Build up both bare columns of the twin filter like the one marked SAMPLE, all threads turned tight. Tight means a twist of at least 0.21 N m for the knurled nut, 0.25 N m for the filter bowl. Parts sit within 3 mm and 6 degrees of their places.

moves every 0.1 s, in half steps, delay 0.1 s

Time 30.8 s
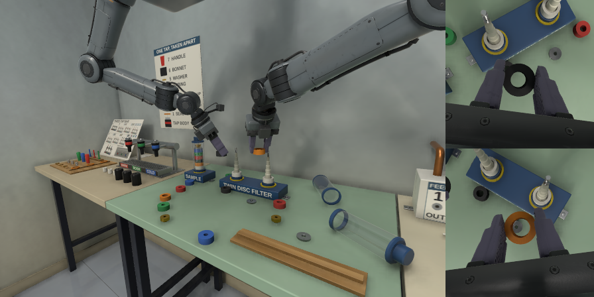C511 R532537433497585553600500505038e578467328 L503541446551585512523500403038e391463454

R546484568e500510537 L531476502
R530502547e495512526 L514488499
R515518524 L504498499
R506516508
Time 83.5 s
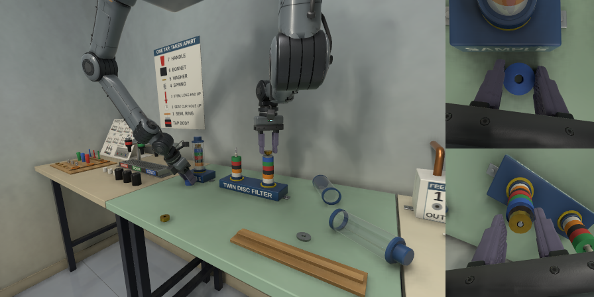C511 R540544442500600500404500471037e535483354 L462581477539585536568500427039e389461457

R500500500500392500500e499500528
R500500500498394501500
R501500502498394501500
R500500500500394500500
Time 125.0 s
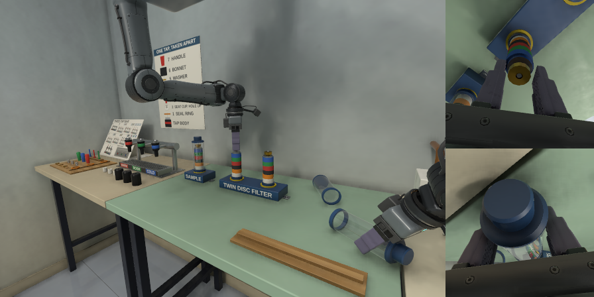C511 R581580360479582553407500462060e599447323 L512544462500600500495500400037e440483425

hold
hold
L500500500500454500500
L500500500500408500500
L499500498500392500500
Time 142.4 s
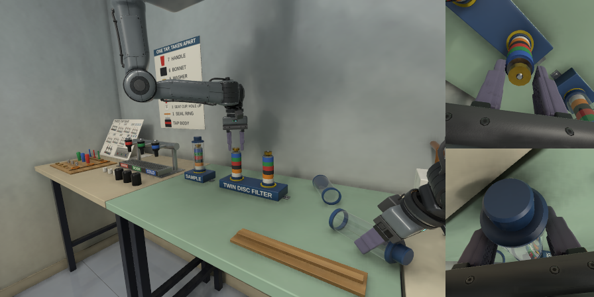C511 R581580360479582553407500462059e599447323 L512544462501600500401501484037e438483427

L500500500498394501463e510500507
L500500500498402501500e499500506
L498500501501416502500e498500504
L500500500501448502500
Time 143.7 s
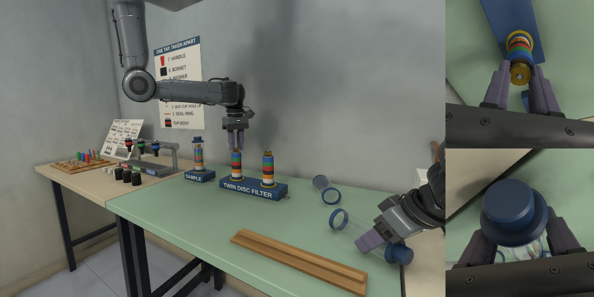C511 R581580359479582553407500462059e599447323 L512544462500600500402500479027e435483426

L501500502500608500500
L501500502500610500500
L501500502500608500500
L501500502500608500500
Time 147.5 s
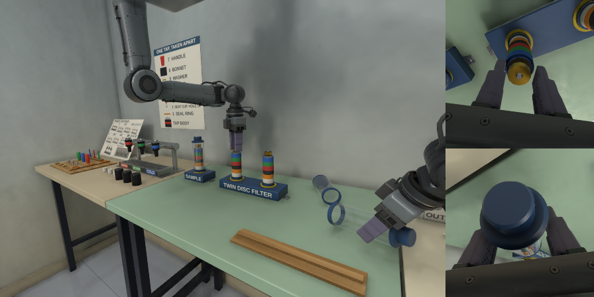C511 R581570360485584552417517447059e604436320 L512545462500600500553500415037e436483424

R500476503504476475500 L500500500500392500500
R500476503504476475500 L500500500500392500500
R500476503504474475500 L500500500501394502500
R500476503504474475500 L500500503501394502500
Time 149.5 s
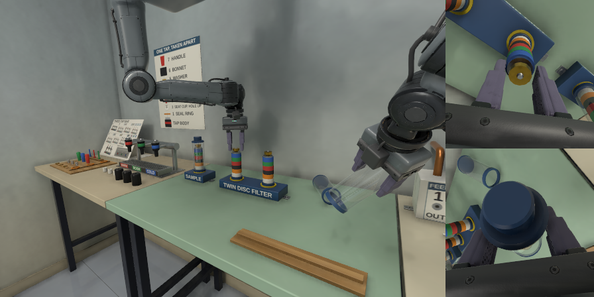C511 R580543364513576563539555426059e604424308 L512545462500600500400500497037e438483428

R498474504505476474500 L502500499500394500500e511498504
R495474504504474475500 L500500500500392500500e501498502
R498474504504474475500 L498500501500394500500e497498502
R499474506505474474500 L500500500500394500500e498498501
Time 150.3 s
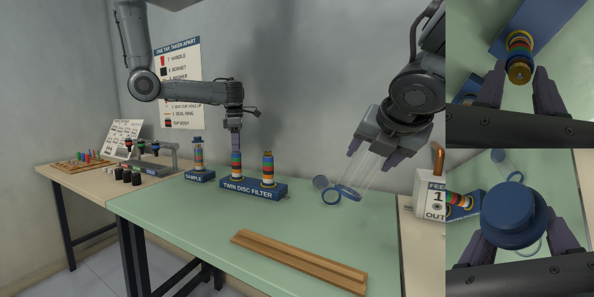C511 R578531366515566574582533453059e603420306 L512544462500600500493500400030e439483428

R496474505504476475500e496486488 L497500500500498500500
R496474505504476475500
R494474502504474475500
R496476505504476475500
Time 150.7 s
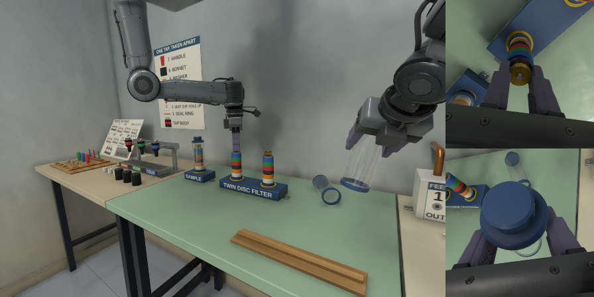C511 R578525367513561578594516471059e603417304 L512544462500600500497500400027e439483428

R495478504503478478500
R497482502502482483500
R498488501502488489500
hold
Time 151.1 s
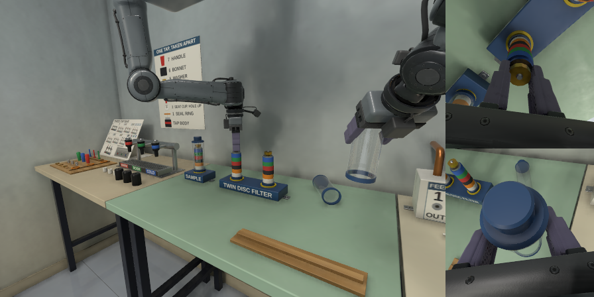C511 R577521367510558581599501487059e603414303 L512544462500600500497500400027e439483428

R497498500502498499500
hold
hold
L497500500500546500500
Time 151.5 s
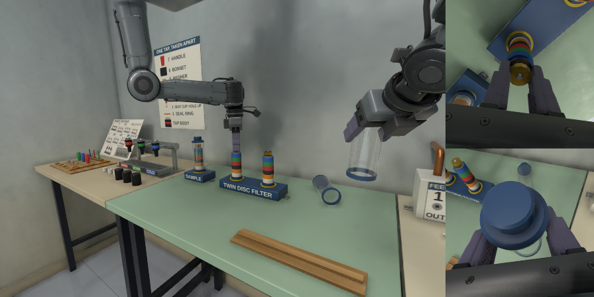C511 R577520367509557582599500488059e603414303 L512544462500600500497500400027e439483427

L497500500500592500500
L497500500501608502500
L498500501501610502500
L498500501500610500500
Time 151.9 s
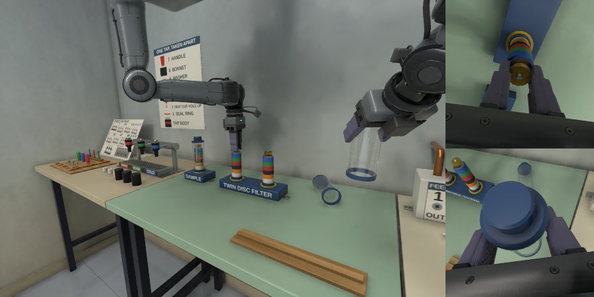C511 R577520367509557582599500488059e603414303 L512545462500600500436500423027e435483426

L498500501500610500500
L498500501500610500500
L498500501500610500500
L501500502500610500500
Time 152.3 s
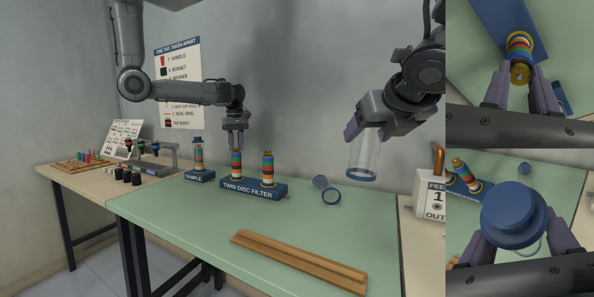C511 R577520367509557582599500488059e603414303 L512545462500600499400500495027e432483424

L501500502502610499500
L501500502502610499500
L501500502500610500500
L503500500500608500500
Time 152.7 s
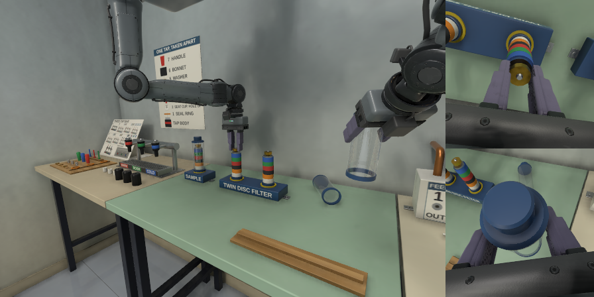C511 R577520367509557582599500488059e603414303 L511545462500600500430500572027e431482423

L503500500500608500500
L503500500500610500500
L503500500500610500500
L503500500500608500500
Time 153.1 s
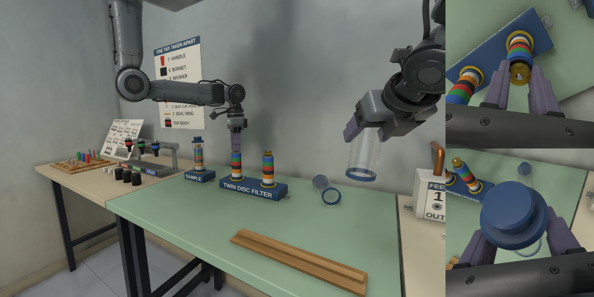C511 R577520367509557582599500488059e603414303 L511545463499600500507500600027e432482423

L503500498499608498500
L503500498499608498500
R502500499 L503500498500608500500
L503500498500608500500
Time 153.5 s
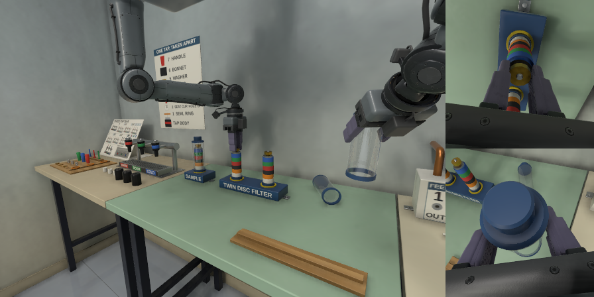C511 R577520368509557582599500488059e603414303 L511545463500600500578500562027e435483424

L503500498500608500500
L500500497500608500500
L500500497500608500500
L500500497500608500500e519500508
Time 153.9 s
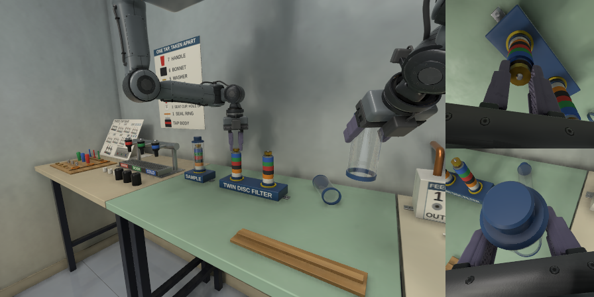C511 R577520368510557582599500488059e603414303 L512545463500600501599500483027e439483427

L500500497500608500500e512500503
L500500497500608500500e504500499
L499500498500606500500e499498498
L499500498498588501500e500498497
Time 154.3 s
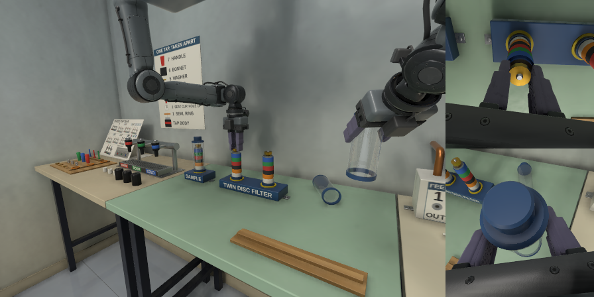C511 R577520367509557582599500488059e603414303 L512545463500600501554500416027e440483427

L499500498498564501500
L500500500500536500500
hold
hold
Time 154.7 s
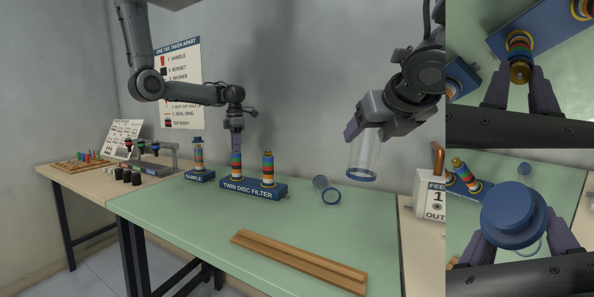C511 R577520367509557582599500488059e603414303 L512545463500600500517500401027e441482428

L502500499500532500500e498502497
L502500499500560500500
L499500498500544500500
hold
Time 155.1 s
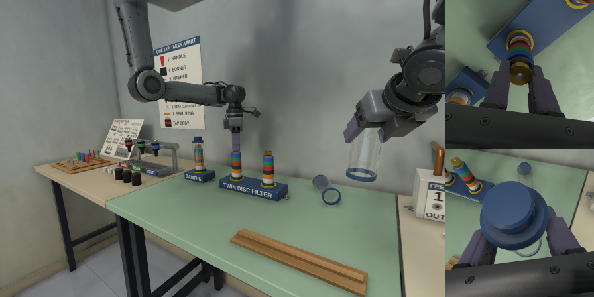C511 R577520367509557582599500488059e603414303 L512545462500600500491500400027e441483428

L500500500500504500500
hold
L502500499500508500500
L502500499500536500500e502500499
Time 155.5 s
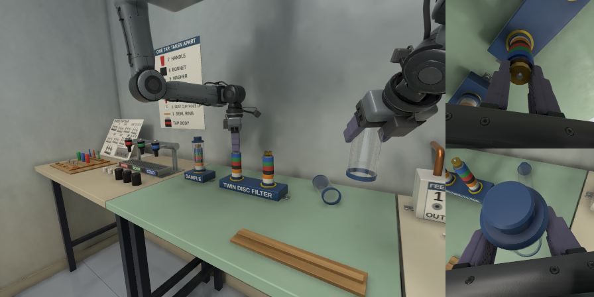C511 R577520367509557582599500488059e603414303 L512545463500600500488500401026e441483428

L502500499500560500500
L500500500500544500500
hold
hold
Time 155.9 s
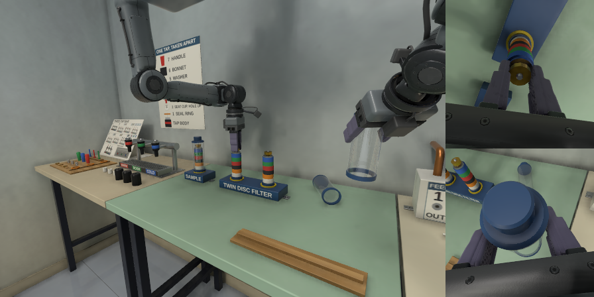C511 R577520367509557582599500488059e603414303 L512545462500600500459500409027e442483429

L500500500500502500500
L500500500500502500510
hold
hold
hold
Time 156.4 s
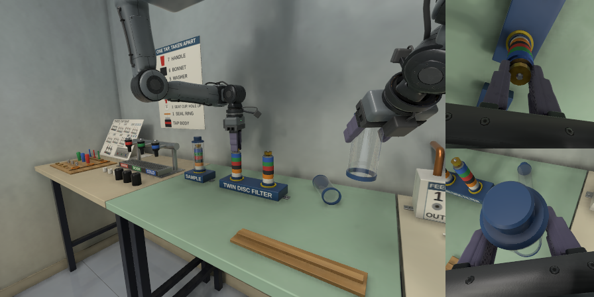C511 R577520367509557582599500488059e603414303 L512545462500600500459500409028e442483429

hold
hold
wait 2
L500500500500454500500
L500500500500408500500
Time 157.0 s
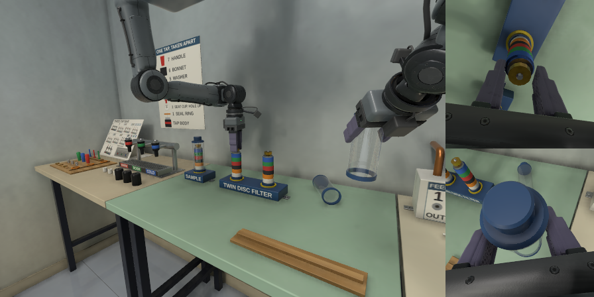C511 R577520367509557582599500488059e603414303 L512545463500600500472500404037e441483428

L499500498500392500500
L500500500500396500463
L500500500500422500500
L500500500502450499500
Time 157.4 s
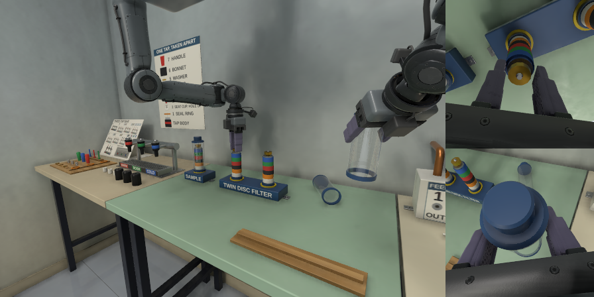C511 R577520367509557582599500488059e603414303 L512545462500600500544500410037e438483425

L500500500502476499500
hold
L500500500500500500500
hold
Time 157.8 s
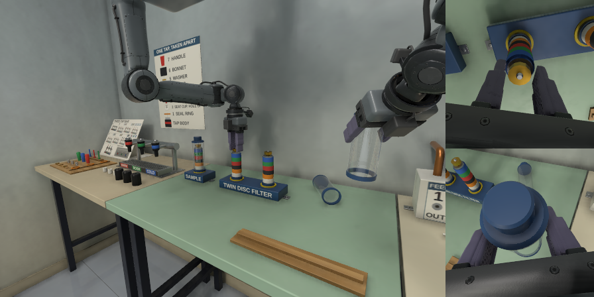C511 R577520367509557582599500488059e603414303 L512545462500600500554500416029e436483425

L500500500
hold
hold
L502500499500534500500e502500499
L502500499500562500500
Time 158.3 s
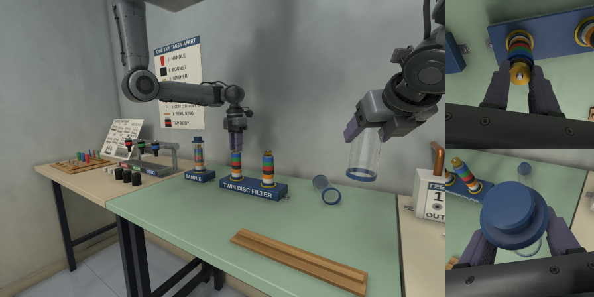C511 R577520367509557582599500488059e603414303 L512545462500600500545500411027e436483425

L502500499500544500500
hold
hold
L500500500500502500517
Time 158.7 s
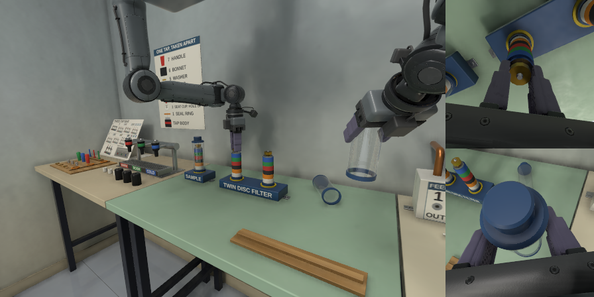C511 R577520367509557582599500488059e603414303 L512545463500600500527500404026e437483426

hold
hold
hold
hold
hold
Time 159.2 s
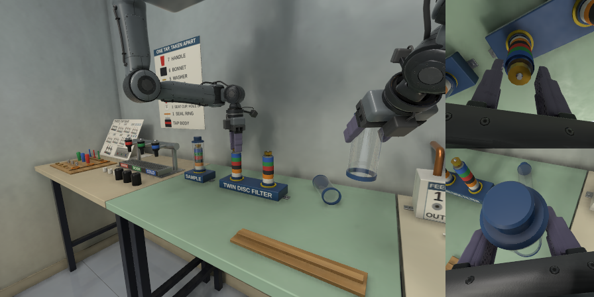C511 R577520367509557582599500488059e603414303 L512545462500600500527500404043e437483426

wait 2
R489498516 L500500500500454500500
R476496535 L500500500500408500500
R463496555497500500500 L499500498500394500500
R454494569 L500500500500392500500
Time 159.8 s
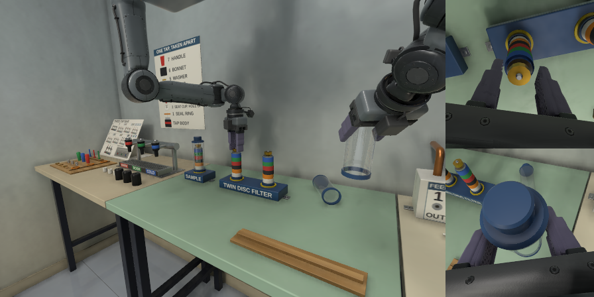C511 R573520373510557581599500488059e603417304 L512545462500600500566500425043e435483424

R449492578498500501500 L500500500500392500500
R445494583498500501500 L500498500502394499500
R443494585497500500500 L500498500502394499500
R443492585e498566547 L500500500500394500500
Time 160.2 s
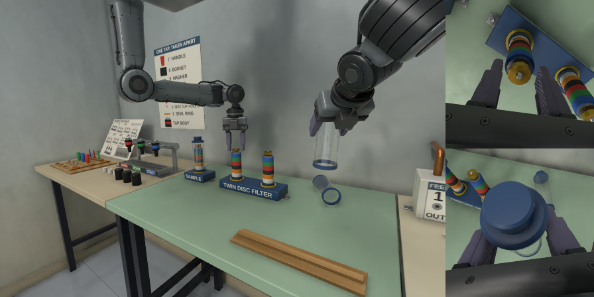C511 R562519390510559580599500488059e603429311 L512545462500600500600500499043e432483423

R443492585498500501500 L500500500500394500500
R445492586 L500500500500394500500
R443492585497500500500 L500500500500394500500
R444494582 L498500501501402502508
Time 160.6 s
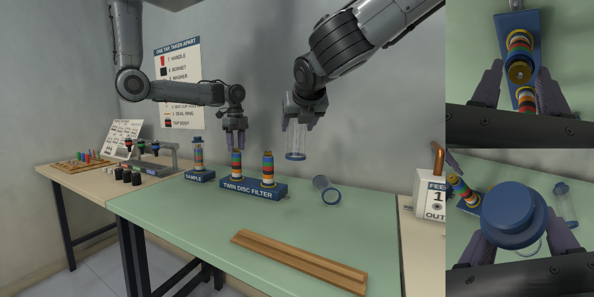C511 R549517410510560579599500488059e600445323 L512545462500600500568500574043e431483422

R443494585497500500500 L481494504501440502500
R443492585e466566575 L456488505500478500500
R443492585498500501500e463558578 L430480507
R443494585498500501500e456554575 L412474509500498500500
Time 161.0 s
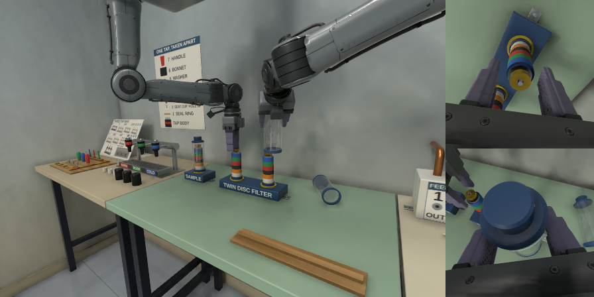C511 R537516429510562578599499488059e592460339 L505543463500600500535500594051e424482419

R443492585497500500500e450550577 L401470511500496500500e438482454
R443492585e449544578 L397470512500496500500e445478446
R443492585498500501500e447534577 L397470512500496500500e458474434
R444494582498500501500e450526577 L397470509e473472428
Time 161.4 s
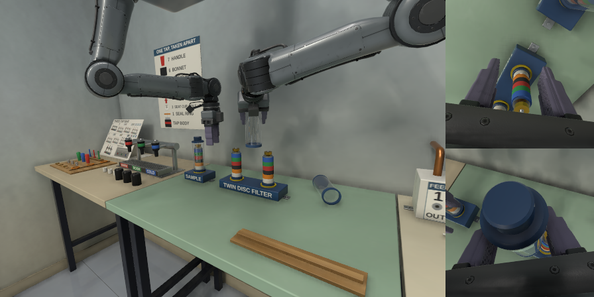C511 R524515448510563577599499488059e581470356 L483536466501600500532500595051e412477406

R449494575497500500500e462512586 L401470511501496502500e489474428
R457496567e477496587 L408474511e505478434
R474510545e490490560 L429480508501498502500
R487522520e495496524 L454486505498490501500
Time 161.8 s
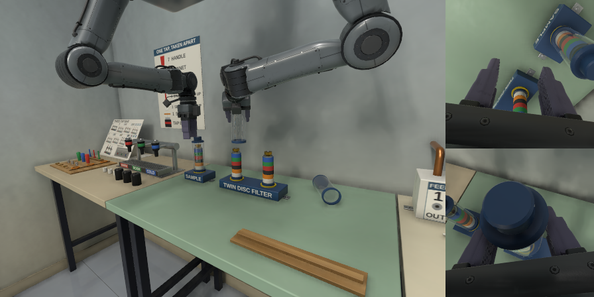C511 R513514464510564576599499488059e574470373 L461530468500600500530500596051e413471390

R495516504 L478494501498452501500
L494498502501412502500
R500500500 L498500501501396502500
L500502500500394500500
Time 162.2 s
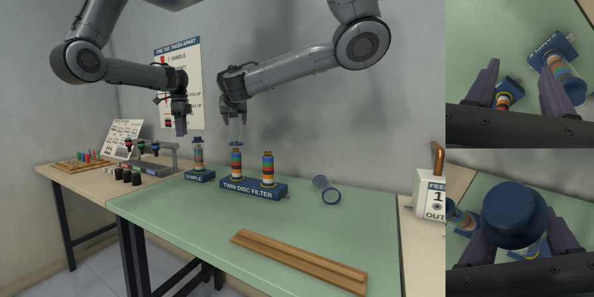C511 R512517465510564576599499488059e574470374 L457528469500600500483500599051e410471392

L502502499500392500500
L501500502500392500500
L501498502500394500500
L502500499500394500500
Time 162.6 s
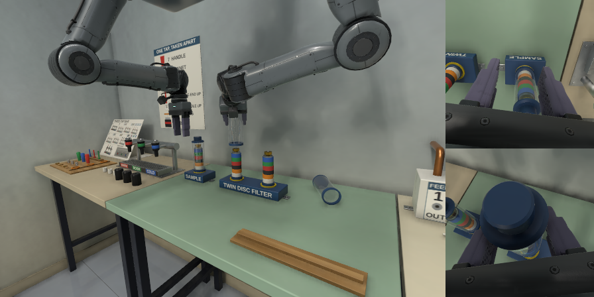C511 R512517465510564576599499488059e574470374 L457528469500600500416500554051e406472397

L500500500500392500500
L500500500499392498500e483504530
L500500500499392498500
L500500500500392500500
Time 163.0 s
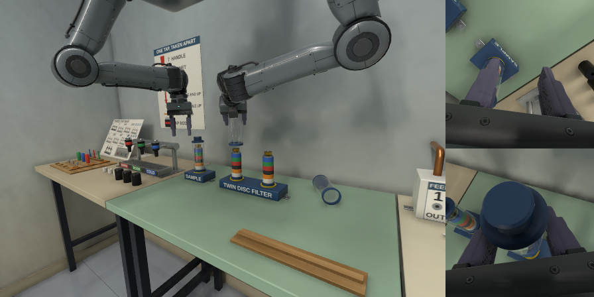C511 R512517465510564576599499488059e574470374 L457528468500600500404500474051e402472403

L501500502500392500500
L501500502500394500500
L500500500500394500500
L500500500500392500500
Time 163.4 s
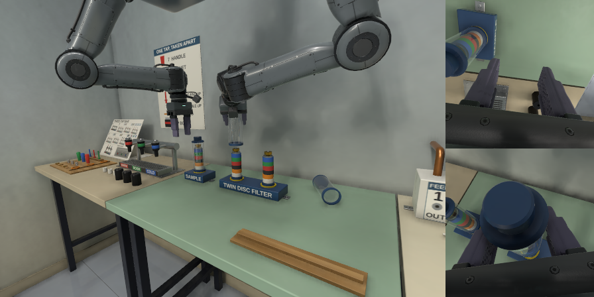C511 R512517465510564576599499488059e574470374 L457528469500600500455500411051e398472410

L500500500500392500500
L500500500500394500500e494498519
L500500500500394500500e499498508
L500500500500394500500e500500503
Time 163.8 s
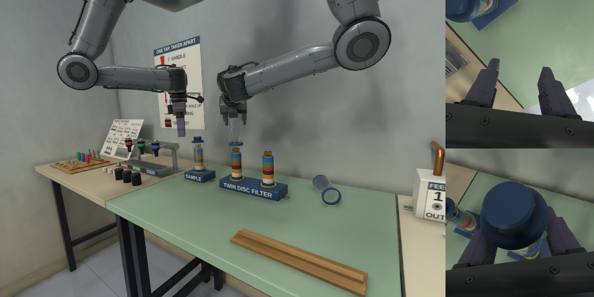C511 R512517465510564576599499488059e574470374 L457528469500600501536500407051e397472415

L500500500500404500500e498502501
L500498500500422500500e500500497
L500498500500456500500
L500500500500486500500
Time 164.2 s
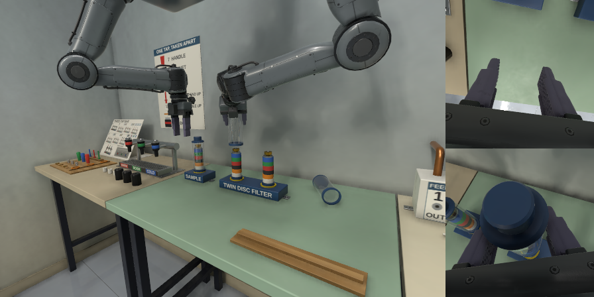C511 R512517465510564576599499488059e574470374 L457528469500600500585500448051e397472415

L500500500500498500500
hold
R500502500
R498516501
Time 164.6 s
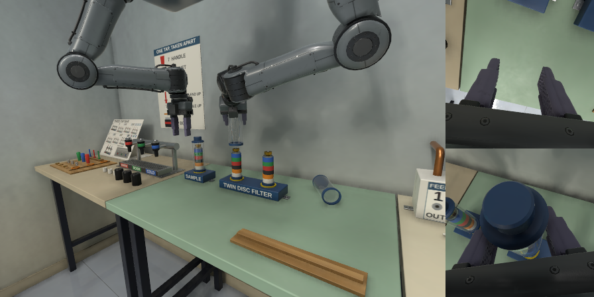C511 R512517465510564576599499488059e574470374 L457528469500600500587500450051e397472415

R498534501
R500556500
R502572499
R500580497
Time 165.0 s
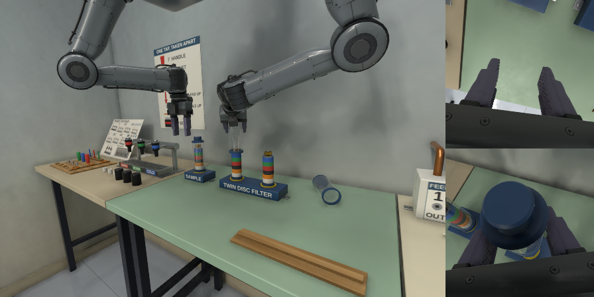C511 R512529466510564576599499488059e571472371 L457528469500600500587500450051e396472415

R500580500
R500572500
R499558498
R499540498
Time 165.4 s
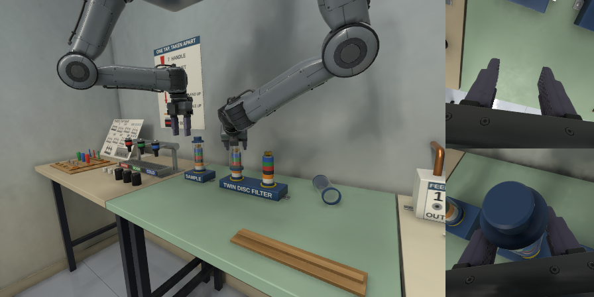C511 R512545465510564576599499488059e565475370 L457528469500600500587500450051e396472415

R500526500498500501513
R503520500
R500516500
R499508498
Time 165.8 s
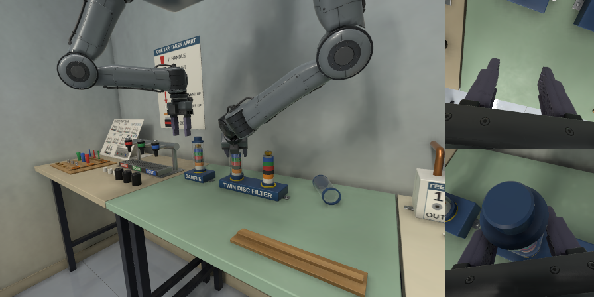C511 R512550465510565576599499488059e563476371 L457528468500600500587500450051e397472415

hold
hold
hold
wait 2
R499488486 L516500498
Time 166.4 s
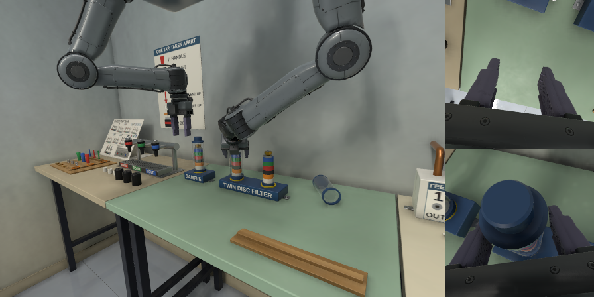C511 R512551465510565576599499488072e563476370 L457528469500600500587500450051e397472415

R496472468 L538498497
R502458449 L560496493
R506448438497500500500 L574494492
R530446433490500500500 L586494491
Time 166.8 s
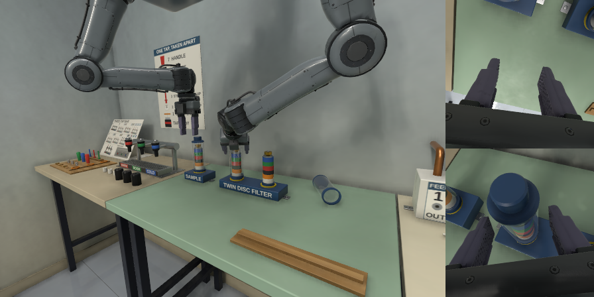C511 R512542455510566575599499488072e570474365 L469528467499600501587501450051e398473426

R552450436484502502500 L594494489
R578466454481502504500 L599492489499500498500e564518582
R591482472478502504500 L596492488e579508609
R596490485477502502500 L591492492e588498611
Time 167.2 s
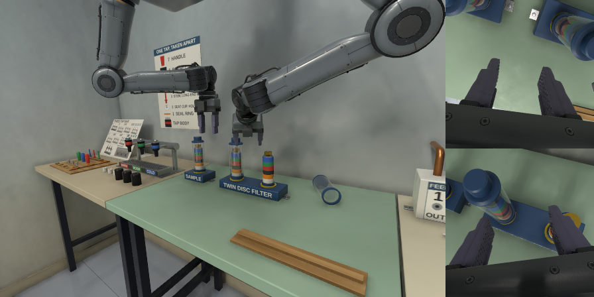C511 R528534444509576565599500487072e586466354 L490526465500600501587501450051e412476446

R594496492478502504500 L584494492e593492591
R592502493478502504500 L576496491e587492560
R592502493475500504500 L568496491e577496533
R595502494475502504500 L552504493e556504505
